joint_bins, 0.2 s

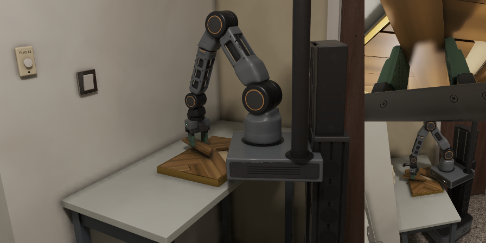R joints 28 25 135 0 20 23, 337 -150 71, 0 0 -100, -77 -63 0, 48. Torso joints 533. Base. Camera 44 1382 602, 22 -94 -27, -98 -21 -7

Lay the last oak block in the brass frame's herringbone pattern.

113 124 137 130 123 169 104 128 128 128 128
